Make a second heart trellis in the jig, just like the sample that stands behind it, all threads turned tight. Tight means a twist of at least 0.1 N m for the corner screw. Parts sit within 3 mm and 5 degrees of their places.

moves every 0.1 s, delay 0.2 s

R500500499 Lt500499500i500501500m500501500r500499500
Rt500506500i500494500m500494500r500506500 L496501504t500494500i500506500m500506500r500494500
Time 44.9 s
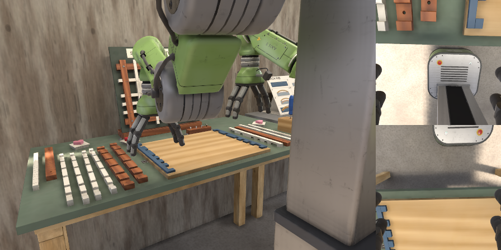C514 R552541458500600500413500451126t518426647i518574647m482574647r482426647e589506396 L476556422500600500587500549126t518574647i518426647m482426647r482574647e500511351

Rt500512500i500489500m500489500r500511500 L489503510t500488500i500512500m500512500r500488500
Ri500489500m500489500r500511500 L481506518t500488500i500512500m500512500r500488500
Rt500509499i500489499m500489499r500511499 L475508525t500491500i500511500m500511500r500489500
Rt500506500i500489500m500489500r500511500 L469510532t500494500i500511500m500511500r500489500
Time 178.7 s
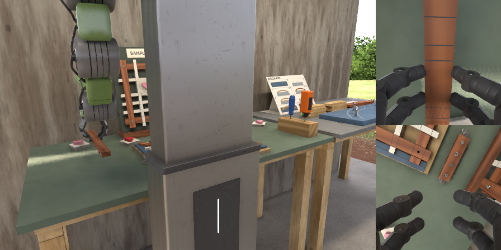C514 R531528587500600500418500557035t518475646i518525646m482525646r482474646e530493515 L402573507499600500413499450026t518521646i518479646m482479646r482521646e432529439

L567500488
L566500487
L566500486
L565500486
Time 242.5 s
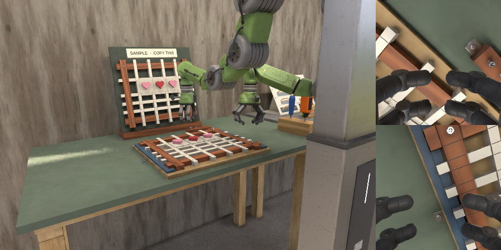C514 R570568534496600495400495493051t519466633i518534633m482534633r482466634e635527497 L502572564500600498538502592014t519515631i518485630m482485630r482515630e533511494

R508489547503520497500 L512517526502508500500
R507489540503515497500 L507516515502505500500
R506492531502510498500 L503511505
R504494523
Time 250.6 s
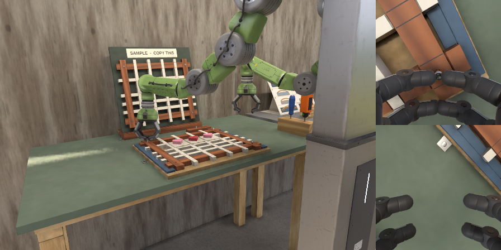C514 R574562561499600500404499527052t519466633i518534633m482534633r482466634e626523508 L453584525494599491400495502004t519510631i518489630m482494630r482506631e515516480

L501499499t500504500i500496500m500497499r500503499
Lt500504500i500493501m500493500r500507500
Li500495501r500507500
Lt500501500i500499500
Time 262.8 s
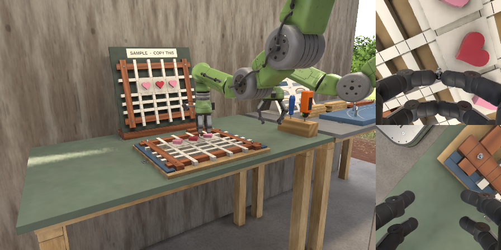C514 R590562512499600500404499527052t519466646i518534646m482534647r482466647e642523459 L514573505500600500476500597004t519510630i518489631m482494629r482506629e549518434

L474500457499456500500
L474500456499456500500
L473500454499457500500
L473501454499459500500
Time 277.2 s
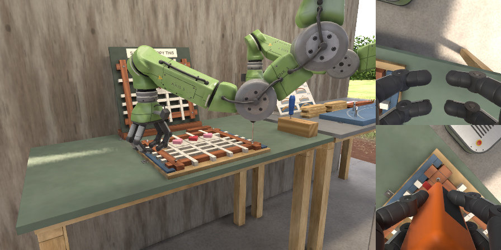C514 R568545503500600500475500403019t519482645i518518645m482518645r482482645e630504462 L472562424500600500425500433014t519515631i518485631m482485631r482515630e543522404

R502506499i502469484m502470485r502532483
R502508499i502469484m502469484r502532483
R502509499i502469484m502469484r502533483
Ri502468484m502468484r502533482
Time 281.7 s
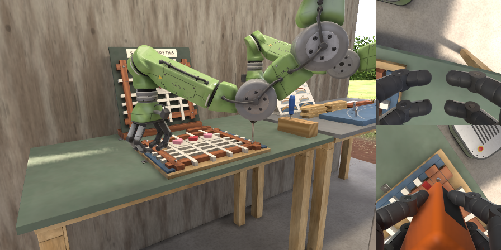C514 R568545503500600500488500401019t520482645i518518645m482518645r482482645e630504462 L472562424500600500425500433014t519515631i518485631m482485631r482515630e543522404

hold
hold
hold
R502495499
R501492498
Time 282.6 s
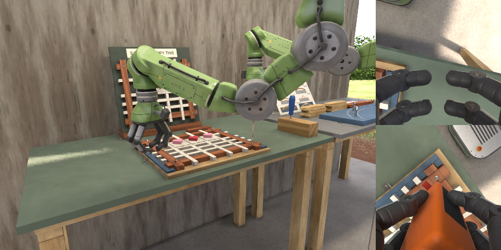C514 R567540500500600500487500401019t520482645i518518645m482517645r482482645e630501461 L472562424500600500425500433014t519515631i518485631m482485631r482515630e543522404

R490496448500504500500
R488498441500505500500
R487499439500505500500
R487499440499505500500e497502484
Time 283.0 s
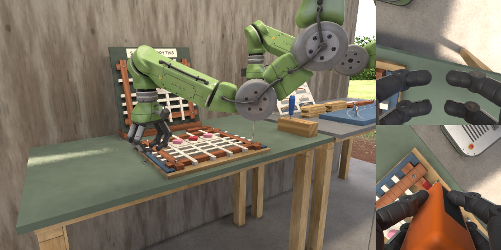C514 R563538480500600501482501402019t520482645i518518645m482517645r482482645e631502454 L472562424500600500425500433014t519515631i518485631m482485631r482515630e543522404

R489499446499505500500e497499486
R491498453e495499488
R493498464499502501500e494500491
R495498474e495499494
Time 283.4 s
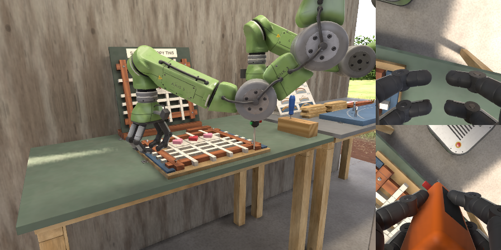C514 R558539460501600501476501403019t520483645i518518645m482517645r482482645e630502449 L472562424500600500425500433014t519515631i518485631m482485631r482515630e543522404

R498498486e497498497
Re498498499
R502499499
hold
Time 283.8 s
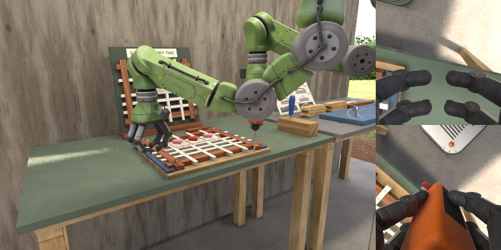C514 R556538450500600501475500403019t520483645i518518645m482517645r482482645e628502446 L472562424500600500425500433014t519515631i518485631m482485631r482515630e543522404

hold
B503505500
B510515500
B518526500
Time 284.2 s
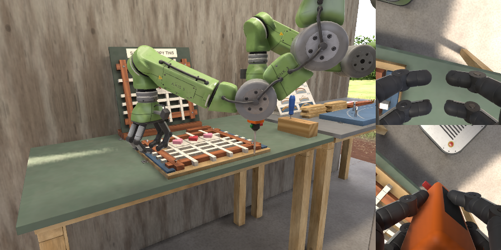C514 R556538450500600500475500403019t520483645i518518645m482517645r482482645e628502446 L471562424500600500425500433014t519515631i518485631m482485631r482515630e542522404

B525536500
B530544500
B535551500
R497500500500500499500 B537554501
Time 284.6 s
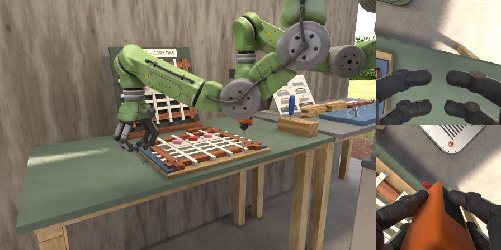C514 R540538452499600500475500403019t520483645i518518645m482517645r482482645e611502448 L456561425499600500425499433014t519515631i518485631m482485631r482515630e526522405

Rt499521490m500468483 B538556501
B537554500
B536552500
B532547500
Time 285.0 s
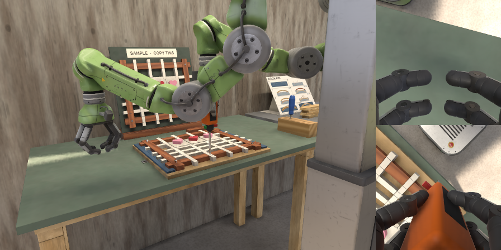C514 R511539454501600500475500403019t520482645i518518645m482517645r482482645e584502450 L427562428500600500425500433014t519515631i518485631m482485631r482515630e499522408

B527539500
B521530500
B514520501
B506510500
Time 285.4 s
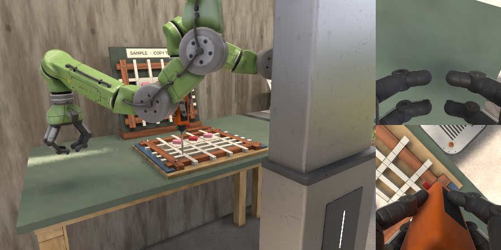C514 R492539456501600500475500403019t519482645i518518645m482517645r482482645e568502451 L408562429500600500425500433014t519515631i518485631m482485631r482515630e482522409

hold
hold
hold
hold
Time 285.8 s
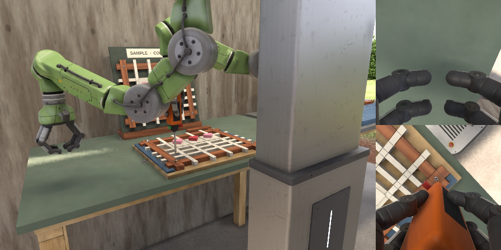C514 R489538456500600500475500403019t519482645i518518645m482517645r482482645e562502452 L405561429499600500425500433014t519515631i518485631m482485631r482515630e476522409

hold
hold
hold
hold
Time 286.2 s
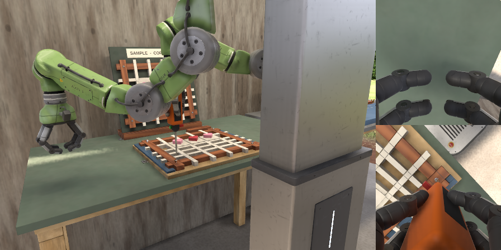C514 R488539456501600500475500403019t519482645i518518645m482517645r482482645e561502452 L404562430500600500425500433014t519515631i518485631m482485631r482515630e475522410

hold
hold
R501505503
R499511507e500504502
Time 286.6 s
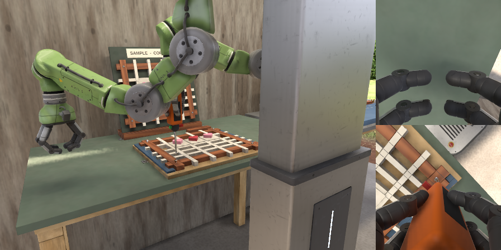C514 R488538456500600500475500403019t519482645i518518645m482517645r482482645e561502452 L405562430500600500425500433014t519515631i518485631m482485631r482515630e476522409

R500509506500501500500e501502502
R501502502
hold
hold
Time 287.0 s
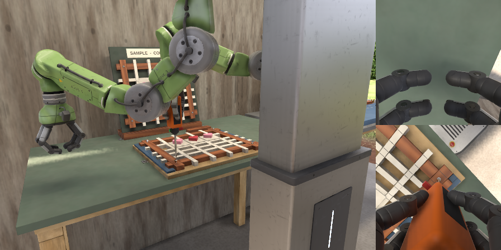C514 R488542458500600500474500403019t519482645i518518645m482517645r482482645e561503452 L404562430500600500425500433014t519515631i518485631m482485631r482515630e476522409

hold
R501501499
R500504499500500501500
R500505499e502502500
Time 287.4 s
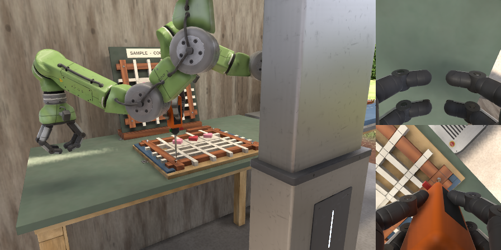C514 R488542458500600500474500403019t519482645i518518645m482517645r482482645e561503452 L405562429500600500425500433014t519515631i518485631m482485631r482515630e476522409

R501503499e502499500
R502502499e501499500
R502503499e501501500
R502504499
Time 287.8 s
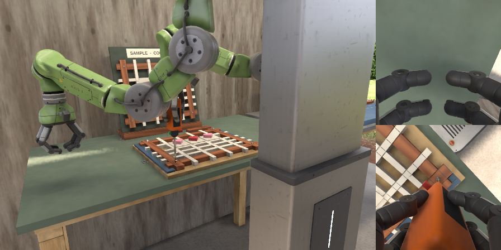C514 R488544458500600500474500403019t519482645i518518645m482517645r482482645e562504452 L404562430500600500425500433014t519515631i518485631m482485631r482515630e476522409

R502504499
R502506500
R502507500i501467482m501467483r501534482
R502508501
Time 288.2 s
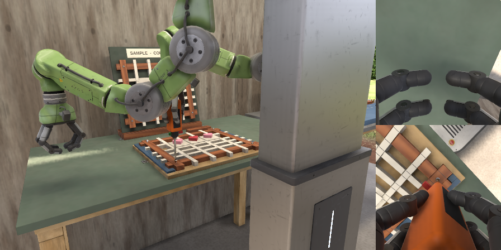C514 R488545457499600500474500403019t519483645i518518645m482518645r482482645e562504452 L405562429500600500425500433014t519515631i518485631m482485631r482515630e476522409

hold
R503508500
hold
hold
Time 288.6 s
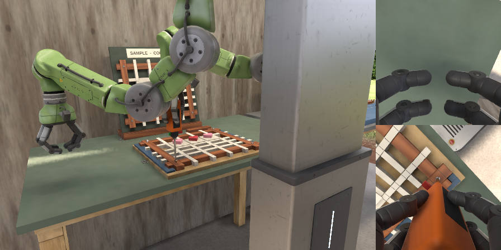C514 R487545457499600500474500403019t519483645i518518645m482517645r482482645e562504452 L405562429500600500425500433014t519515631i518485631m482485631r482515630e476522409

hold
hold
hold
hold
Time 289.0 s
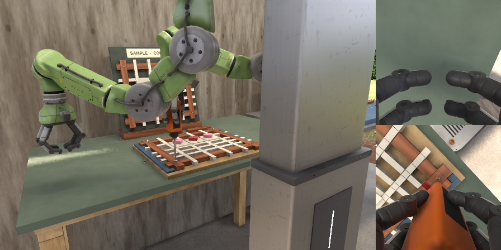C514 R487545457499600500474500403019t519483645i518518645m482517645r482482645e562505452 L405562429500600500425500433014t519515631i518485631m482485631r482515630e476522409

R503507501
hold
R503507500
hold
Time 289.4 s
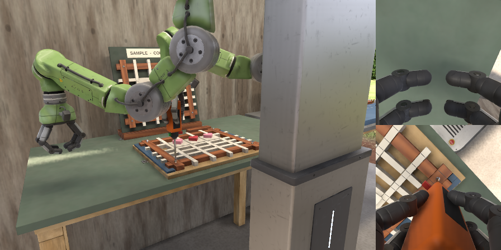C514 R487546457499600500474500403019t519483645i518518645m482517645r482482645e562505452 L405562429500600500425500433014t519515631i518485631m482485631r482515630e476522409

R503507500
hold
R503507500
Ri501467482m501467483r501534482
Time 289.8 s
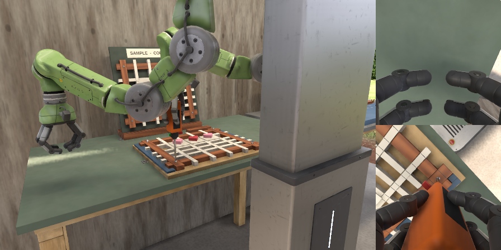C514 R488546457499600500474500403019t519483645i518518645m482517645r482482645e562505452 L405562429500600500425500433014t519515631i518485631m482485631r482515630e476522409

Ri501467482m501467483r501534482
Ri501467482m501467483r501534482
Ri501467482m501467483r501534482
R503507500i501467482m501467483r501534482
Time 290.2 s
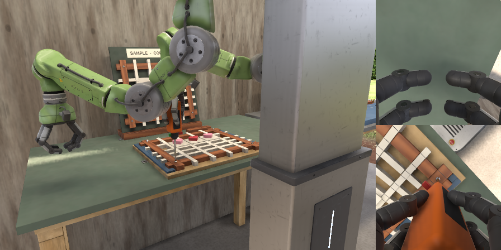C514 R488546457499600500474500403019t519483645i518518645m482517645r482482645e562505452 L405562429500600500425500433014t519515631i518485631m482485631r482515630e476522409

Ri501467482m501467483r501534482
Ri501467482m501467483r501534482
Ri501467482m501467483r501534482
Ri501467482m501467483r501534482
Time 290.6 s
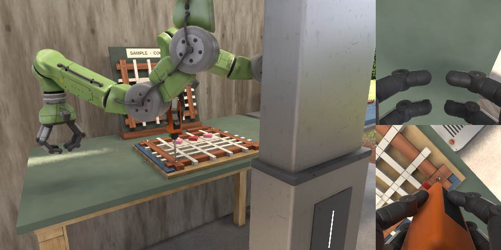C514 R488546457499600500474500403019t519483645i518518645m482518645r482482645e562505452 L405562429500600500425500433014t519515631i518485631m482485631r482515630e476522409

Rt499522490i501467482m501467482r501534481
R503507500i501467483m501467483r501534482
Ri501467483m501467483r501534482
Ri501467483m501467483r501534482
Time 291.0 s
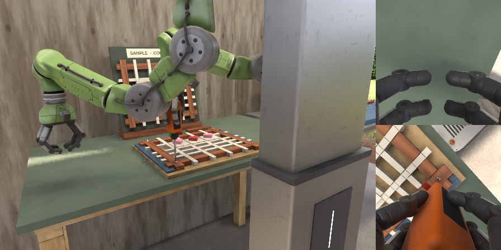C514 R488546458499600500476500403019t519482645i518517645m482518645r482482645e562505452 L405562429500600500425500433014t519515631i518485631m482485631r482515630e476522409

Ri501467482m501467482r501534481
Ri501467482m501467482r501534481
Ri501467482m501467482r501534481
Ri501467483m501467483r501534482
Ri501467483m501467483r501534482
Ri501467483m501467483r501534482
R503504500i501467482m501467482r501534481
R503501500500501499500i501467482m501467482r501534481
R502499500500498500500i501467482m501467482r501534481
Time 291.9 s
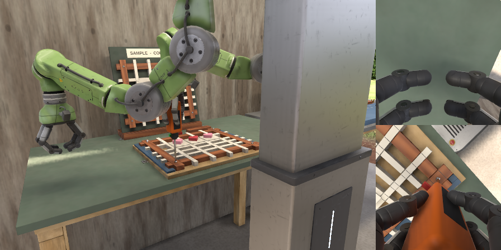C514 R488546457499600500476500403019t519482645i518518645m482518645r482482645e562505452 L405562429500600500425500433014t519515631i518485631m482485631r482515630e476522409

R502499500500495500500
R503498500500493500500i501467482m501467483r501534482
R503497500500493500500i501467482m501467482r501534481
R502496499i501467482m501467483r501534482
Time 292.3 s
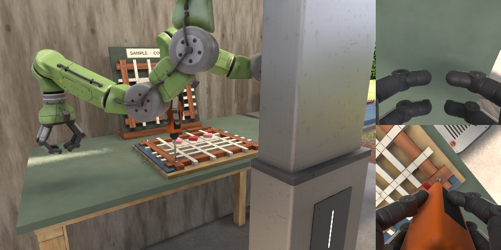C514 R488546458500600500483500401019t519482645i518518645m482517645r482482645e562504452 L404562430500600500425500433014t519515631i518485631m482485631r482515630e476522409

R501494499i501467482m501467482r501534481
R501493499i501467482m501467482r501534481
R501493500i501467482m501467482r501534481
R501495500i501467482m501467482r501534481
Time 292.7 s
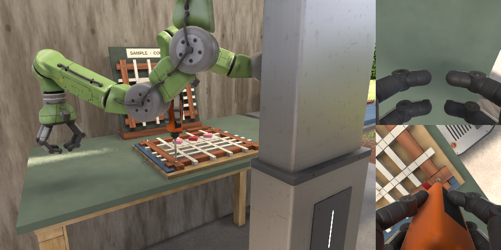C514 R488544457500600500486500401019t519482645i518518645m482517645r482482645e562503452 L404562430500600500425500433014t519515631i518485631m482485631r482515630e476522409

Ri501467482m501467482r501534481
Ri501467482m501467482r501534481
Ri501467482m501467482r501534481
R502498499i501467482m501467482r501534481
R502496499i501467482m501467482r501534481
R501493501i501467482m501467482r501534481
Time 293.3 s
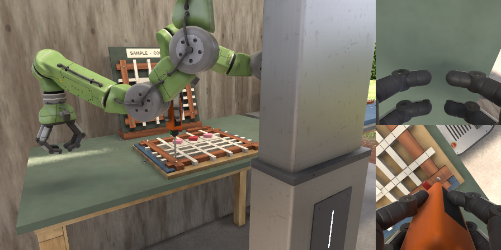C514 R488544458500600500486500401019t519482645i518518645m482517645r482482645e562503452 L404562430500600500425500433014t519515631i518485631m482485631r482515630e476522409

R498489506i501467482m501467482r501534481
R494488512i501467482m501467482r501534481
R488489522500501500500i501467482m501467482r501534481
R483493532i501467482m501467482r501534481
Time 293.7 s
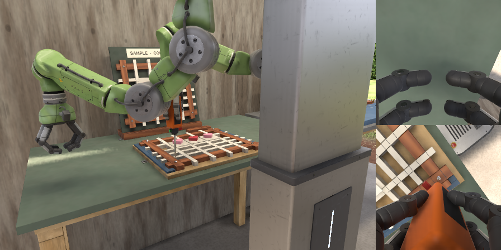C514 R487541458500600500486500401019t519482645i518518645m482517645r482482645e561501453 L404562430500600500425500433014t519515631i518485631m482485631r482515630e476522409

R478496541500502500500i501467482m501467482r501534481
R475498547500503501500i501467482m501467482r501534481
R473498551501503501500i501467482m501467482r501534481
R473498552501503501500i501467482m501467482r501534481
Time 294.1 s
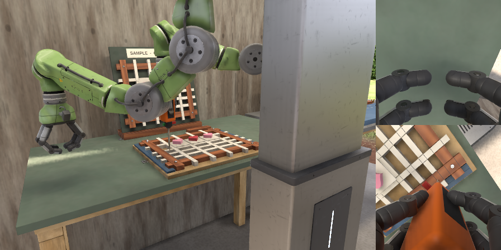C514 R480539471501600500485500401019t519482645i518518645m482517645r482482645e553498457 L404562430500600500425500433014t519515631i518485631m482485631r482515630e476522409

R472498552501503501500i501467482m501467482r501534481
R472498552501504502500i501467482m501467482r501534481
R473497551501504502500i501467482m501467482r501534481e469481529
R474498549i501467482m501467483r501534482e470477529
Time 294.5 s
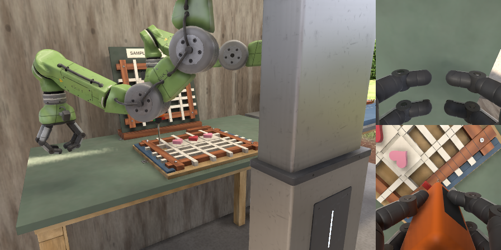C514 R467539495501600500480500402019t519482645i518518645m482517645r482482645e536492471 L404562430500600500425500433014t519515631i518485631m482485631r482515630e476522409

R477500543501502501500i501467482m501467482r501534481e473477527
R481502536i501467482m501467482r501534481
R487504526501501502500i501467482m501467482r501534481
R492505517i501467482m501467483r501534482
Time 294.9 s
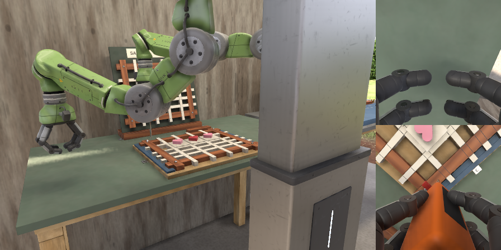C514 R457539512501600500476500403019t519482645i518518645m482517645r482482645e527484479 L404562430499600500425500433014t519515631i518485631m482485631r482515630e476523409

R497504508i501467482m501467483r501534482
R499500502i501467482m501467482r501534481
Ri501467482m501467482r501534481
Ri501467482m501467482r501534481
